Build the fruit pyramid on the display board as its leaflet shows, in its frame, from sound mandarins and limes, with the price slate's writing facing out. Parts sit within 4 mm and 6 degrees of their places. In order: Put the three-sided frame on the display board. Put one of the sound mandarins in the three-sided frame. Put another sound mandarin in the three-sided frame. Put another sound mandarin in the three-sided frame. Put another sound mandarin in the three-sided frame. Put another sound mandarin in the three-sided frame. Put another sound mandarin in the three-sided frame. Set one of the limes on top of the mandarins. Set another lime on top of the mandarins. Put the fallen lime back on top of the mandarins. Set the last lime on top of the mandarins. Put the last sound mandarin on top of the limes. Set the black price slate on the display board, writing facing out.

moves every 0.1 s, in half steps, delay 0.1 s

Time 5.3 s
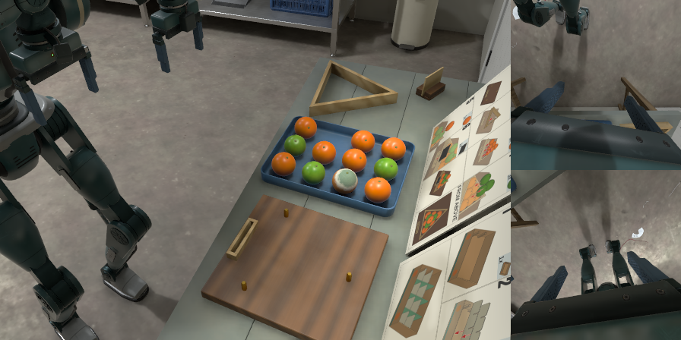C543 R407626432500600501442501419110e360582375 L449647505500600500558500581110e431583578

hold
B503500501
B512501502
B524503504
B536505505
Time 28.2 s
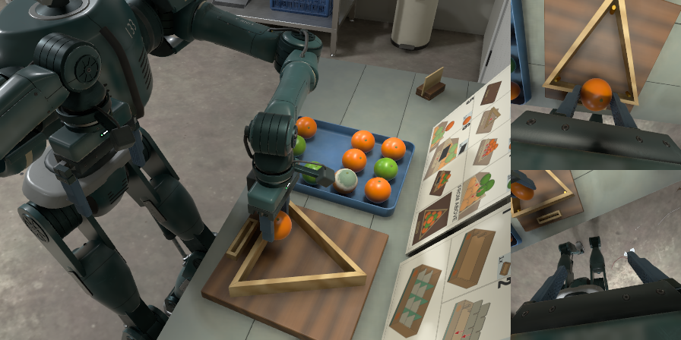C543 R439628380500600501449501414110e397589321 L500669391500600500455500411053e516622464

L500500500
hold
hold
L500518500
L500538500
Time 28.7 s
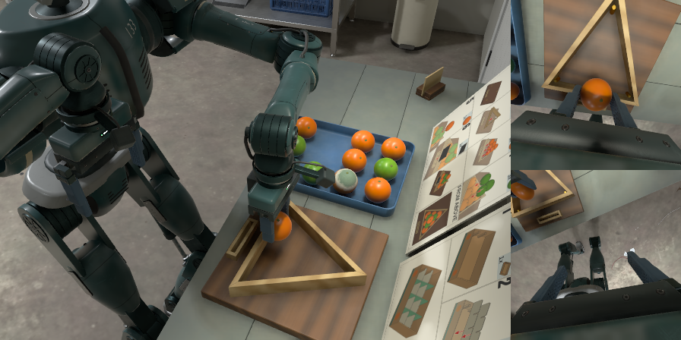C543 R439628380500600501449501414110e397589321 L500669391500600500455500411053e516622464

L500554500
L500558500
L500548500
L500530500500500500508
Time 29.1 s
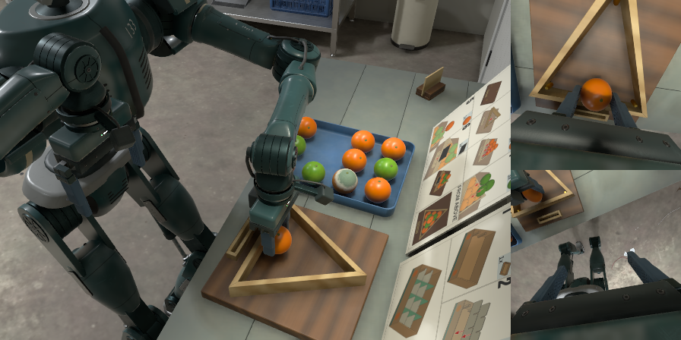C543 R439628380500600501449501414110e397589321 L500680391500600500455500411053e515627465

L500514500
hold
hold
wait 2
L501480502
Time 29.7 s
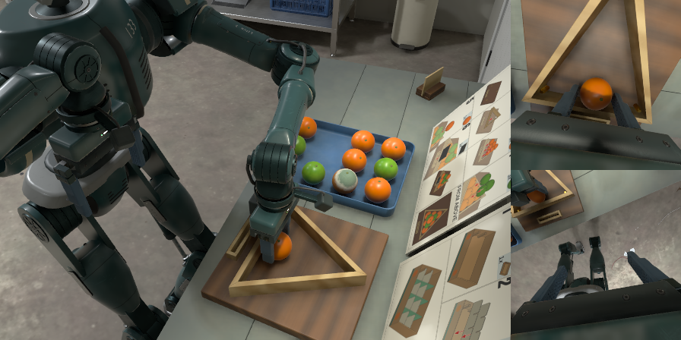C543 R439628380500600501449501414110e397589321 L500683391500600500455500411061e515629465

L504458505
L516442521500510500500
L531438542500524500508
L546450561500532500500
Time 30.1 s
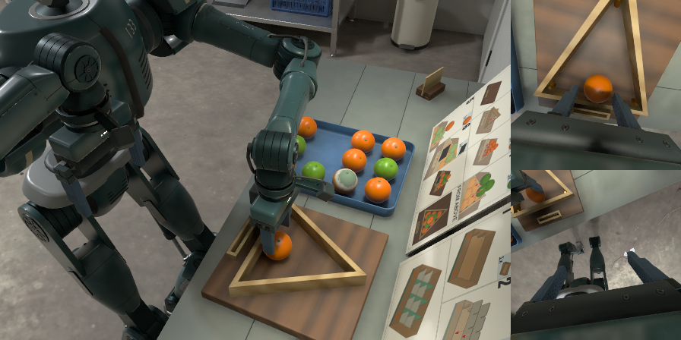C543 R439628380500600501449501414110e397589321 L501676392500600500452500412061e516626467

L554466572500536500500
L558482577501538502500
L559490578501538502500
L559494578500538500500
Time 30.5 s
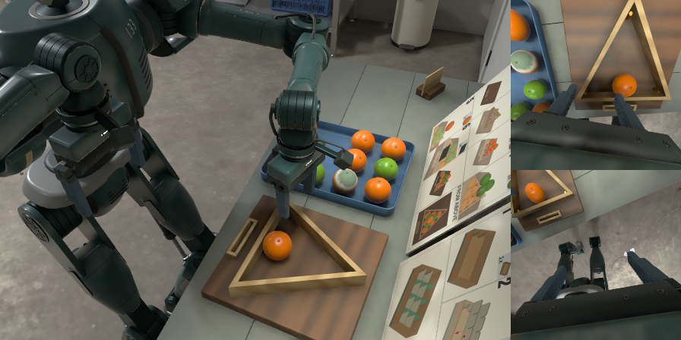C543 R439628380500600501449501414110e397589321 L512668406500600500432500427069e521621481

L557496580500538500500
L560498580500538500500
L560498580501538502500
L560498580501538502500
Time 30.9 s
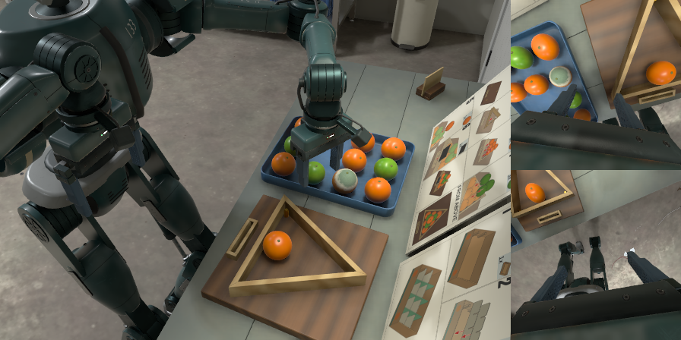C543 R439628380500600501449501414110e397589321 L525667423500600499414500449069e523619499

L559498578500538500500
L559502578500538500500
L558508577500538500500
L554518572500538500500
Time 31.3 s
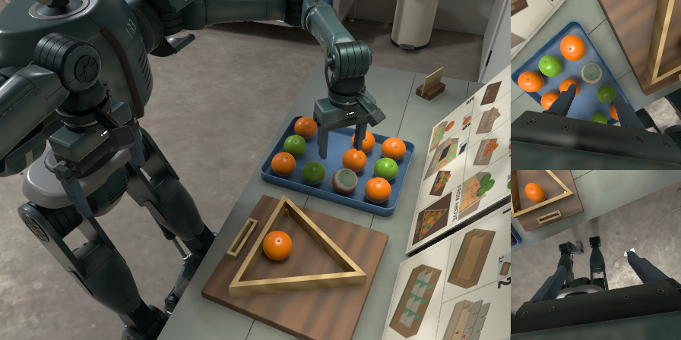C543 R439628380500600501449501414110e397589321 L538667440500600500403500474069e520618514

L547528562499534498500
L529534538500524500500
L512532516502514499500
L504520502
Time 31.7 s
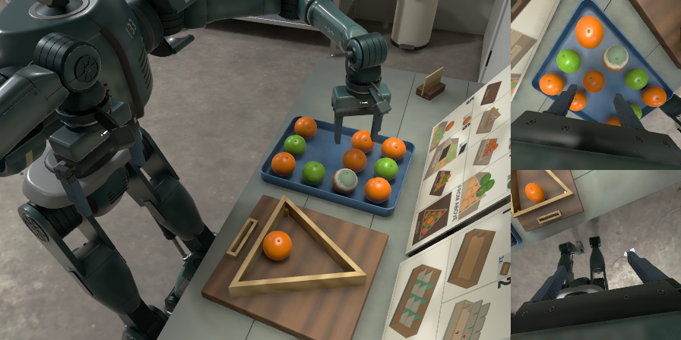C543 R439628380500600501449501414110e397589321 L547672452499600499400499497069e517619522

L500508500500502500500
hold
L500500500
hold
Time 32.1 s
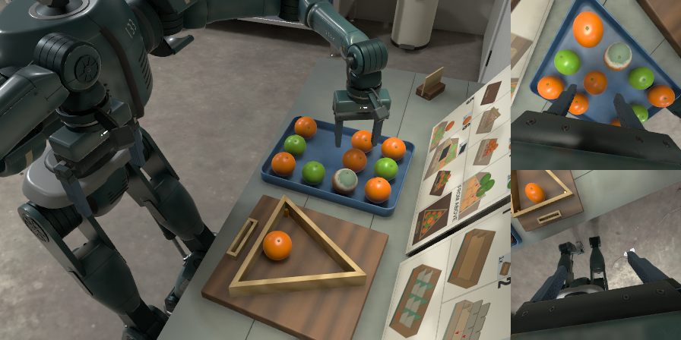C543 R439628380500600501449501414110e397589321 L547675453500600500400500500069e517619522

hold
L500514500502500499494
L502532499
L502550499
L503556500
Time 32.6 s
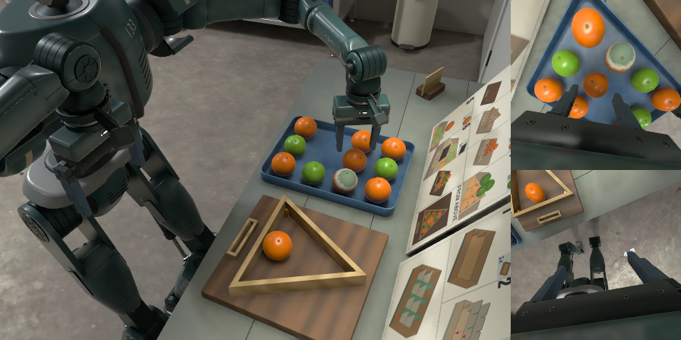C543 R439628380500600501449501414110e397589321 L548679453500600500400500500063e517621522

L501548502
L500532500
L500516500
hold
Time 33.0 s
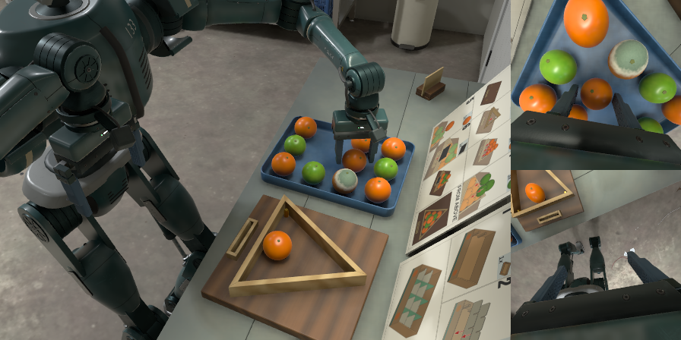C543 R439628380500600501449501414110e397589321 L548688453500600500400500500063e517624521

hold
L500498500500500500487
hold
hold
L500500500
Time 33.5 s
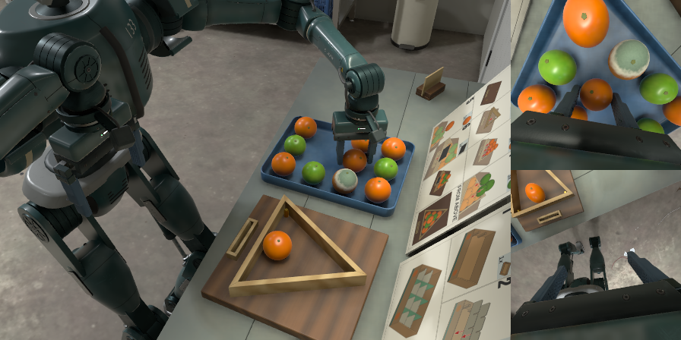C543 R439628380500600501449501414110e397589321 L548688453500600500400500500055e517624521

hold
hold
L500480500
L499456498500502500500
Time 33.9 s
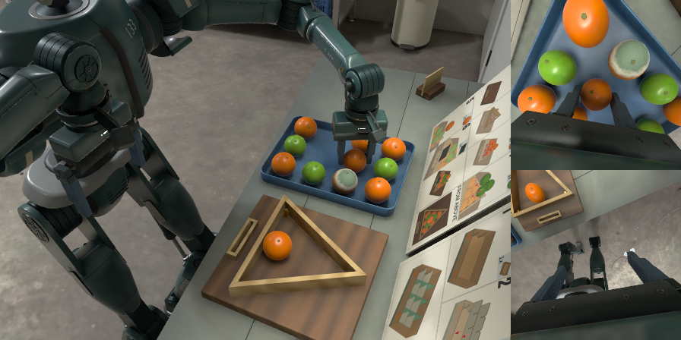C543 R439628380500600501449501414110e397589321 L548688453500600500400500500053e517624521

L496426491499510498500
L487408480500522500500
L476410458500530500500
L465426436500536500500
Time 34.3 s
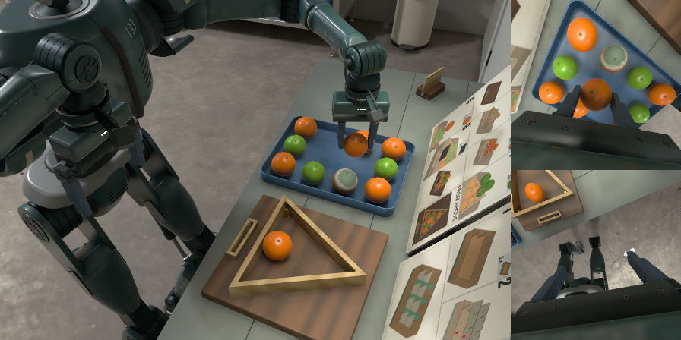C543 R439628380500600501449501414110e397589321 L546672450500600500401500511053e518620521

L456450418501540502500e521480434
L450472407501540502500e520484423
L450490403500538500500
L450498403500538500500
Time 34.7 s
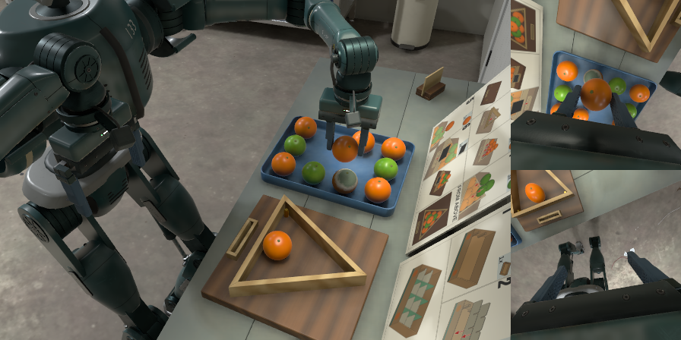C543 R439628380500600501449501414110e397590321 L537663432500600500408500538053e522616508

L450500403500538500500
L447500402500540500500
L447502402500540500500
L450504403500538500500
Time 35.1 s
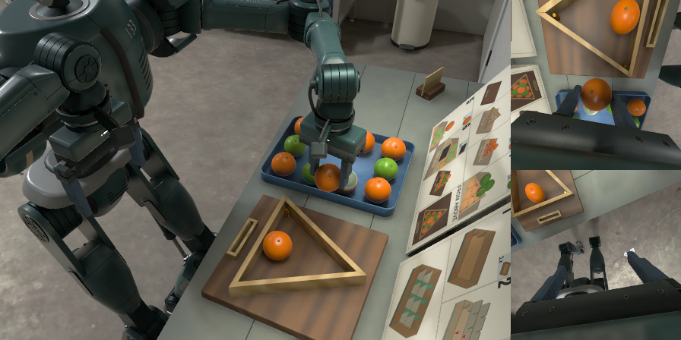C543 R439628380500600501449501414110e397590321 L525663412500600501422500563053e523616489

L453510408499536498500
L456516418499534498500
L471524444500524500500
L487526472498514501500
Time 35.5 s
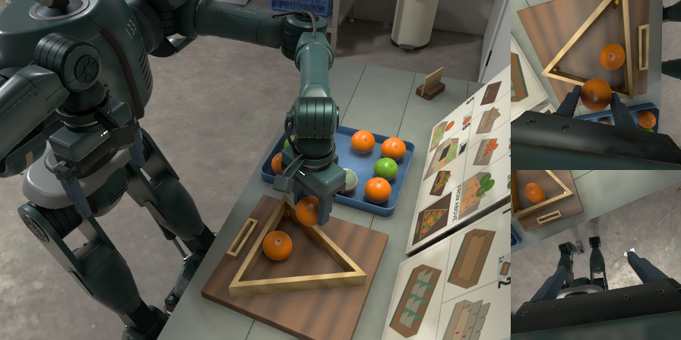C543 R439628380500600501449501414110e397590321 L516666394501600501441500581053e519616470

L496518491498506501500
hold
hold
hold
hold
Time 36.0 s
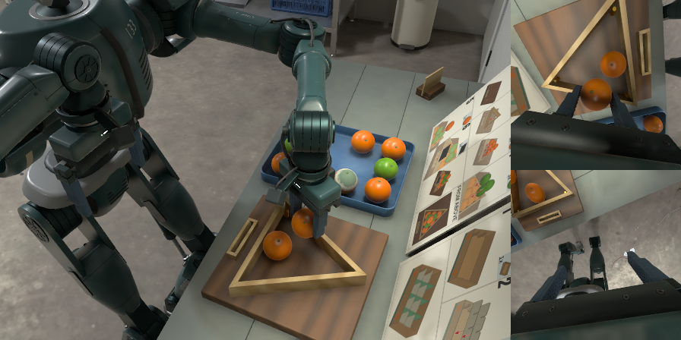C543 R439628380500600501449501414110e397590321 L514669391500600500444500583053e518618467

L501518502
L503538500
L503556500
L503558500499500498500
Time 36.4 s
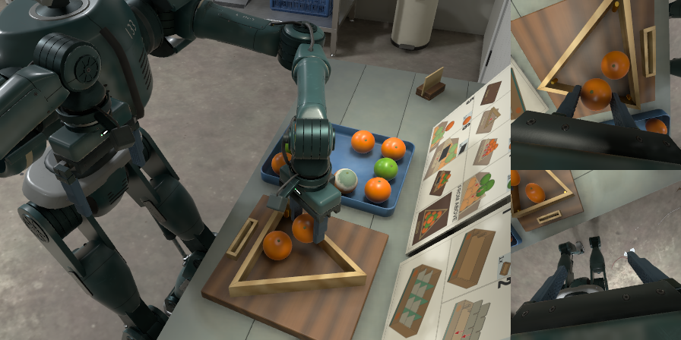C543 R439628380500600501449501414110e397590321 L515674392500600500444500583053e518619467

L500548500
L500532500500500500508
L500514500
hold
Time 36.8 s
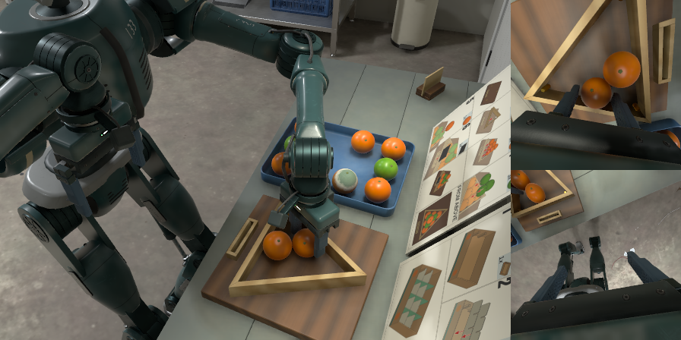C543 R439628380500600501449501414110e397590321 L515683392500600500444500583061e517624467

hold
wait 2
L501480502
L505456506
L524438522499502498500
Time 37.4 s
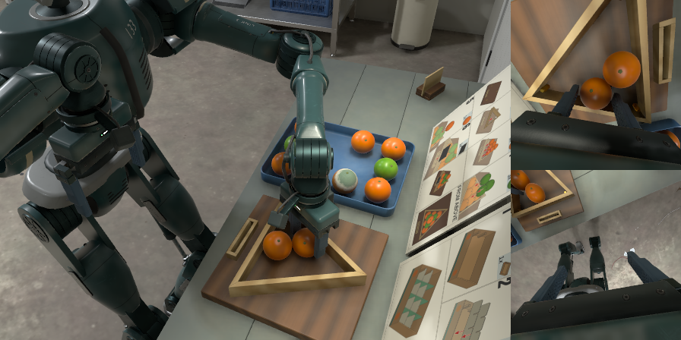C543 R439628380500600501449501414110e397590321 L515682392500600500444500583061e517624467

L542436543498504497508
L562448563496504495500
L572466573496504495500
L579482578496504495500
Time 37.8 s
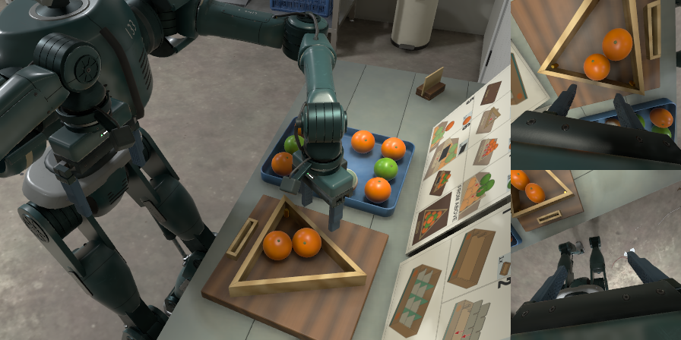C543 R439628380500600501449501414110e397590321 L523669400503600498446503584069e521618477

L579492578498504494500
L582498579498504494500
L580504577498504494500
L577516572496502495500
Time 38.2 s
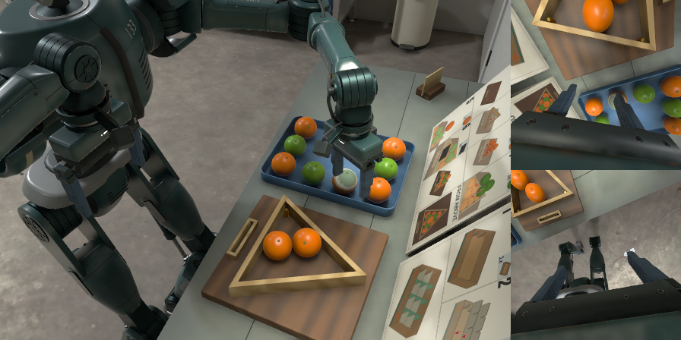C543 R439628380500600501449501414110e397590321 L540667416507600496449507586069e523616493

L568528561496502495500
L546534538499502496500
L521532514500502497500
L507520502
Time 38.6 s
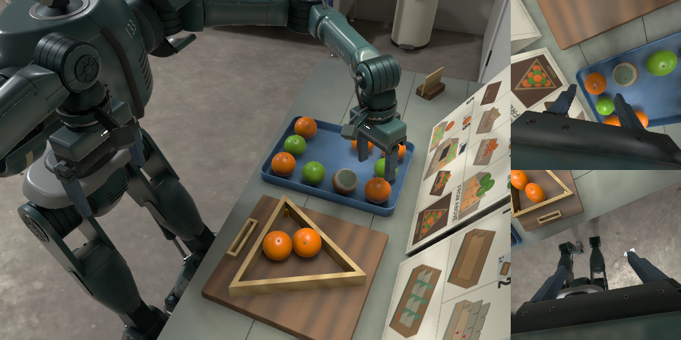C543 R439628380500600501449501414110e397590321 L554672429510599494451510586069e522617503

L503508500
hold
hold
hold
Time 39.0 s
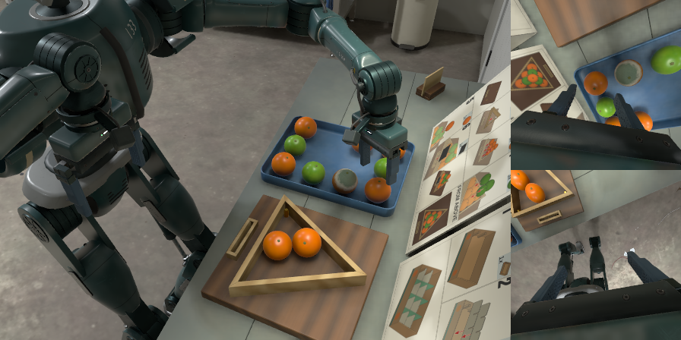C543 R439628380500600501449501414110e397590321 L555675429510599494451510587069e522619503

L502514499499500498494
L504532499
L507550500
L508556497
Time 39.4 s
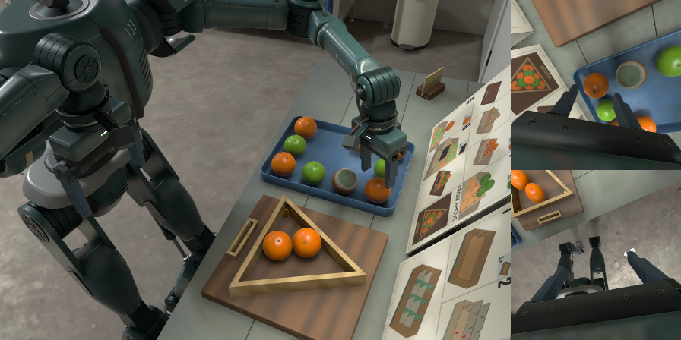C543 R439628380500600501449501414110e397590321 L555678429511599493451511587063e522620503

L506548498
L503532498
L502514499
L500504500
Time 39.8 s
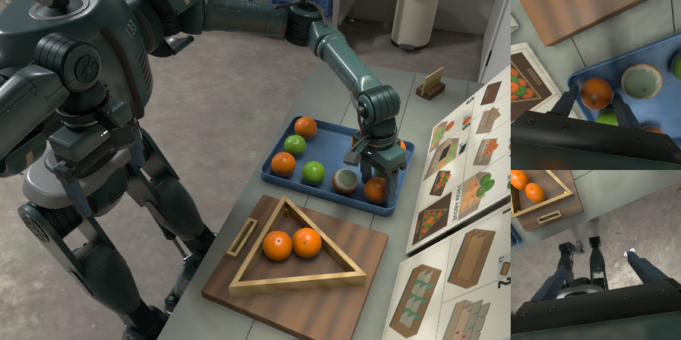C543 R439628380500600501449501414110e397590321 L556688428511599493451511587063e522624502

hold
L500500500500500500487
hold
hold
hold
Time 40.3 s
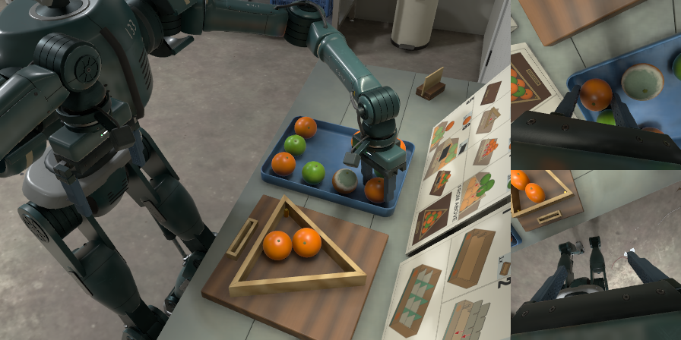C543 R439628380500600501449501414110e397590321 L556688428511599493451511587055e522624501

hold
hold
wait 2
L498478501
L494456502500498500500
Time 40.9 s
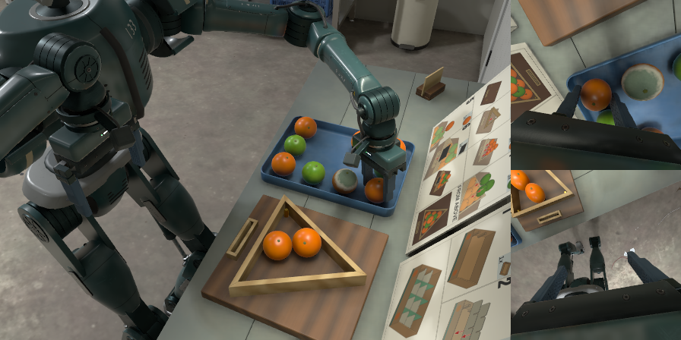C543 R439628380500600501449501414110e397590321 L556688428511599493451511587053e522624501

L487430500501488502500
L477418492500478503500
L466416478498470504500
L455428464498464507500
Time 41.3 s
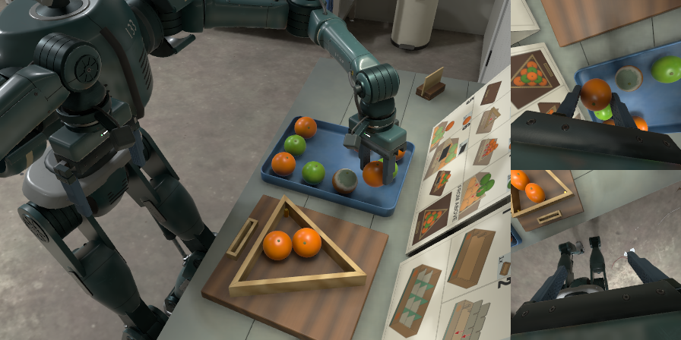C543 R439628380500600501449501414110e397590321 L553673427511599494442511581053e522619502

L445448446499462508500
L440466437500462507500
L438484431501462504500
L437494430501462504500
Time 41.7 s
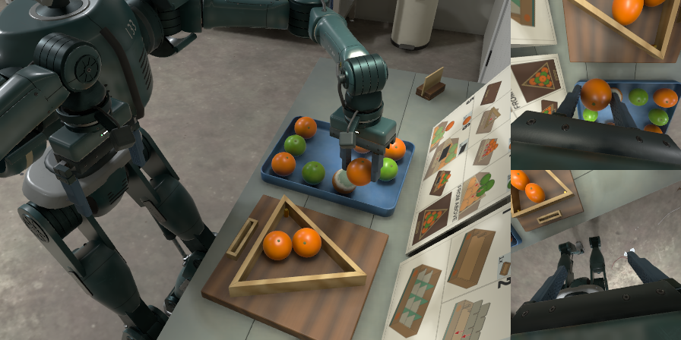C543 R439628380500600501449501414110e397590321 L541663416507600496422508562053e523615494

L436498428499462506500
L438500427499462506500
L438500427501462504500
L436502428501460504500
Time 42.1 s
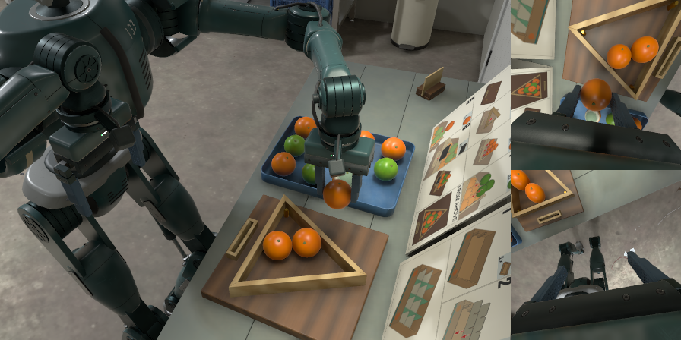C543 R439628380500600501449501414110e397590321 L528663401504600498407505538053e522616480

L436502428500460503500
L439506428500462503500
L441510432500464503500
L447518440501466504500
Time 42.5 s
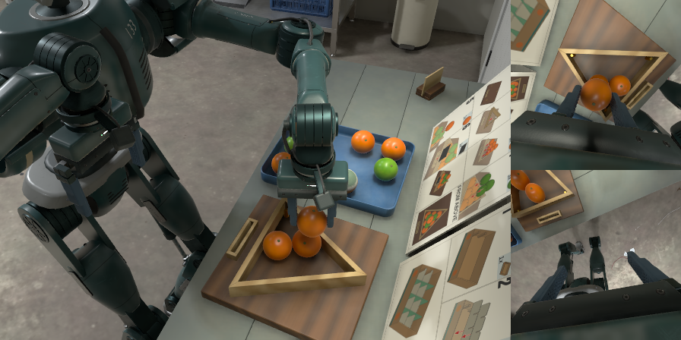C543 R439628380500600501449501414110e397590321 L515664386502600499401502510053e517616464

L466524461500474503500
L483526480500484500500
L495516494500494500500
L499506498
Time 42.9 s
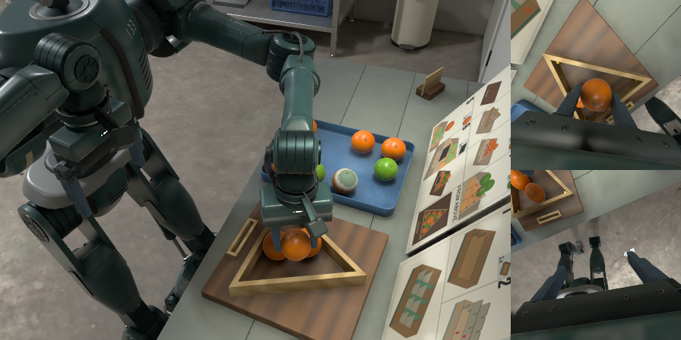C543 R439628380500600501449501414110e397590321 L508668379501600500400501494053e512618454

hold
hold
hold
L500518500
L501538502
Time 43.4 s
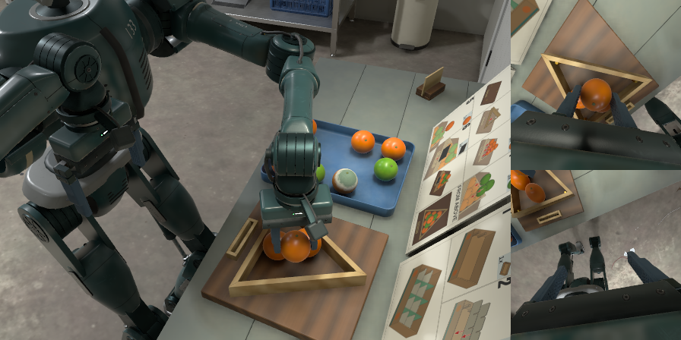C543 R439628380500600501449501414110e397590321 L508669379501600500400500494053e512619454

L501556502
L501560502
L500550500
L500532500500500500508
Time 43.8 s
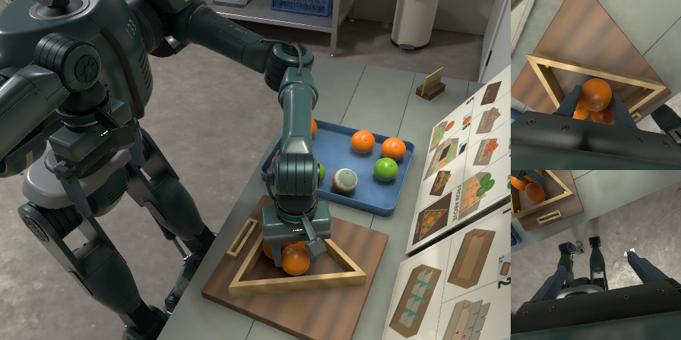C543 R439628380500600501449501414110e397590321 L508680379500600500400500494053e511624455

L500514500
hold
L500500500
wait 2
L500482500
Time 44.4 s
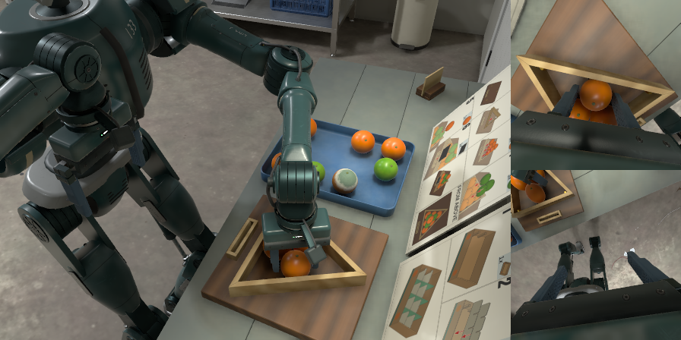C543 R439628380500600501449501414110e397590321 L508683379500600500400500494061e510626455

L499460506
L499442528
L498436554501498502508
L497446580
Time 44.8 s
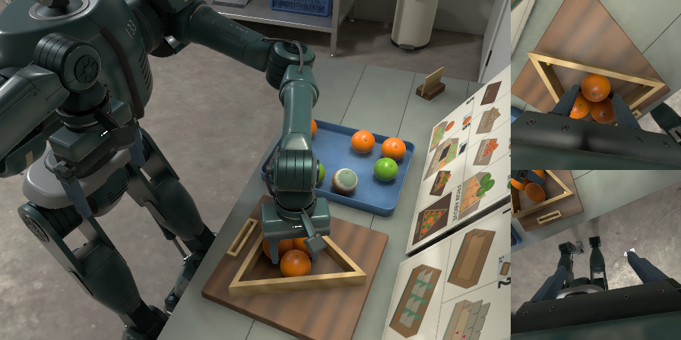C543 R439628379500600501449501414110e397590321 L508676381500600500400500494061e512622457

L498466597
L498482607
L497492610
L497496610
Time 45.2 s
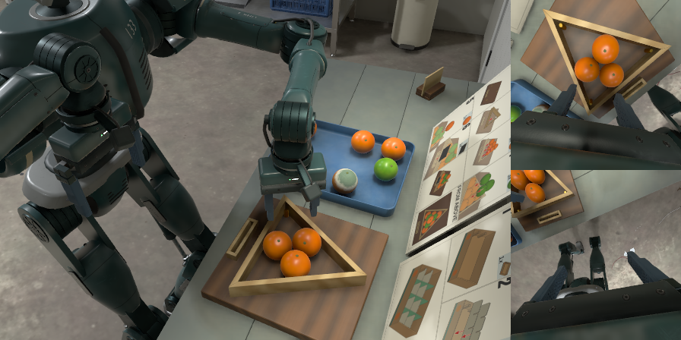C543 R439628380500600501449501414110e397590321 L508668400500600500400500493069e520620474

L496498608501498502500
L496500608
L497500610
L497502610
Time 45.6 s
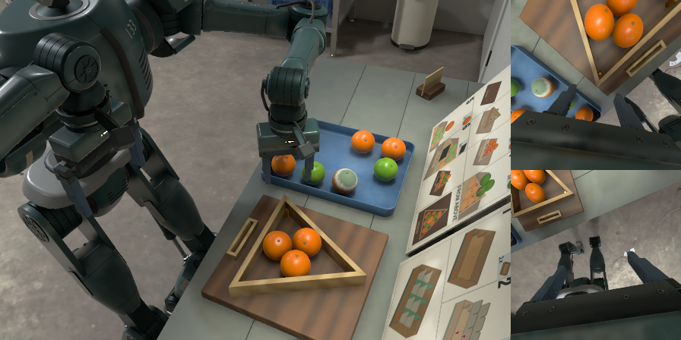C543 R439628380500600501449501414110e397590321 L507667422500600499400500492069e522621497

L496508608
L496522601
L498532587
L500534553
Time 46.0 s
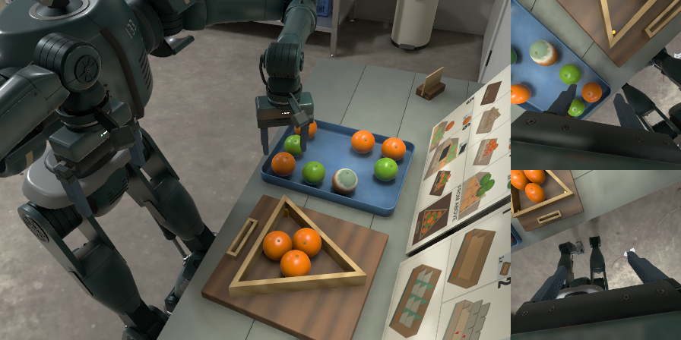C543 R439628380500600501449501414110e397590321 L507669445500600499400500492069e518620520

L500532523
L501520504500498500500
L498510501
L500502500
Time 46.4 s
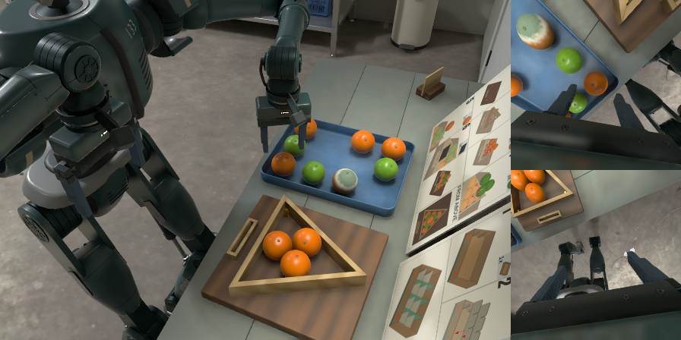C543 R439628380500600501449501414110e397590321 L507675452500600500400500492069e515622527

hold
hold
hold
L500512500500500500494
L500524500502502499500
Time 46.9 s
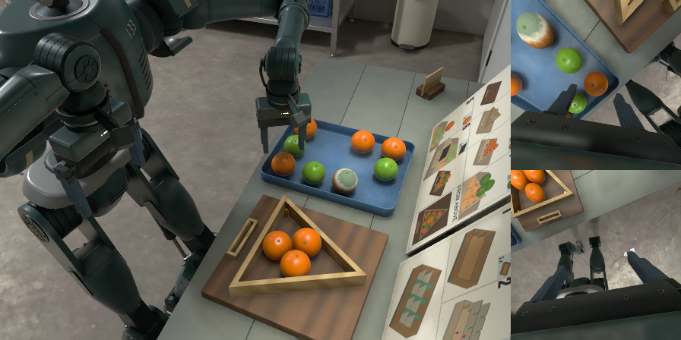C543 R439628380500600501449501414110e397590321 L507675452500600500400500491069e515622527

L500538500
L501544502
L501538502
L500526500
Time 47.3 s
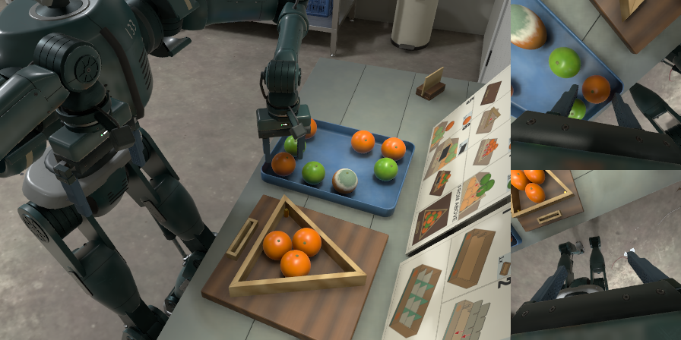C543 R439628380500600501449501414110e397590321 L507683452500600500400500492063e514625527

hold
L500504500
hold
L500500500500500500486
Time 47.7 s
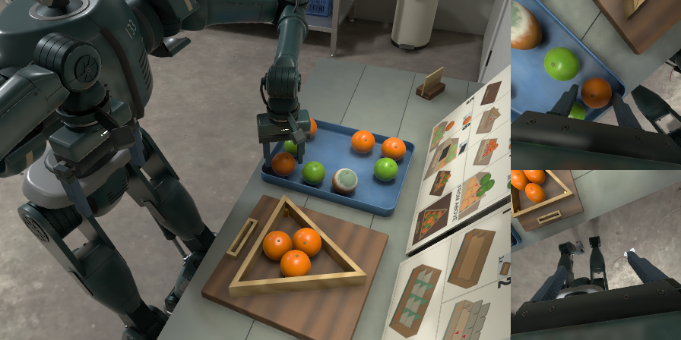C543 R439628380500600501449501414110e397590321 L507685452500600500400500492063e514626527

hold
hold
hold
hold
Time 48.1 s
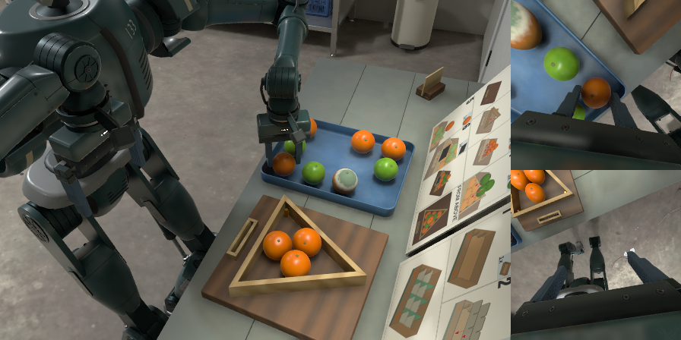C543 R439628380500600501449501414110e397590321 L507685452500600500400500492052e514626527

hold
L500480500
L500456497
L499428486
L498412471
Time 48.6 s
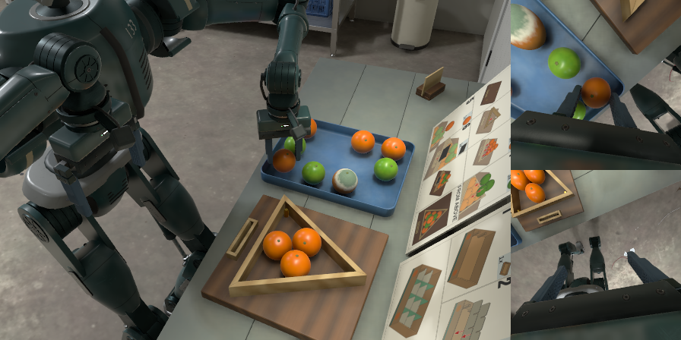C543 R439628380500600501449501414110e397590321 L507681452500600500400500492052e514625527

L498418444
L500436417501502502500
L500460400e530484390
L499480393
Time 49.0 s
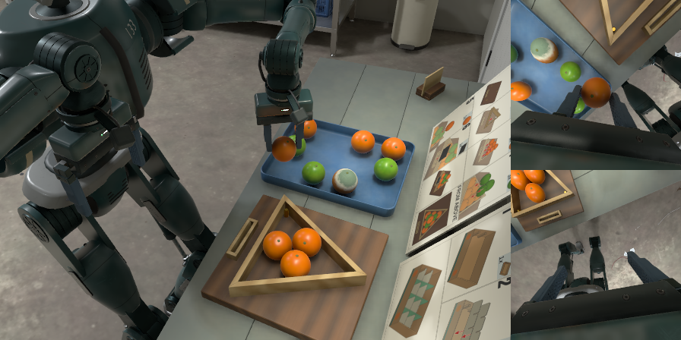C543 R439628380500600501449501414110e397590321 L507665441500600501400500493052e520621514

L500494390
L500502390
L501508394497502500500
L500512407
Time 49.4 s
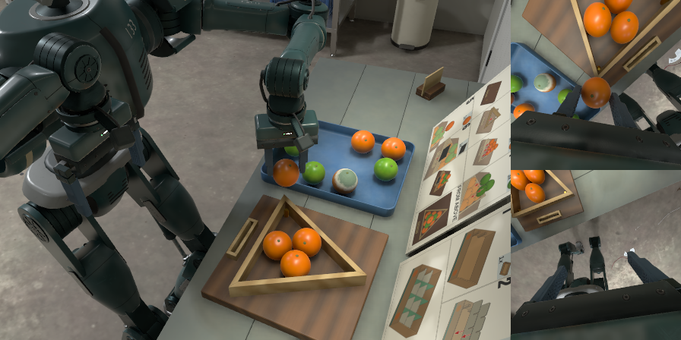C543 R439628380500600501449501414110e397589321 L507663418499600501400499493052e523619491

L502518439
L502520469499500498500
L502516489
hold
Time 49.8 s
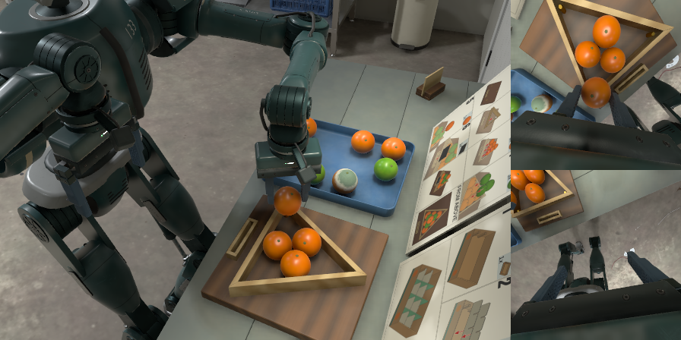C543 R439628380500600501449501414110e397589321 L506666404499600501400499494052e521620478

L502502499
hold
hold
hold
L501518502
